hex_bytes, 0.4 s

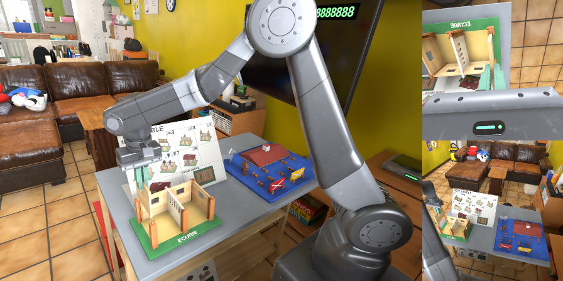R -174 413 537, 0 100 0, -81 0 -58, 5. Base. Camera 1383, 3 44 90, 100 -6 0

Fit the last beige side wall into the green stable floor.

7FC7F58C8800800800FFF800800800
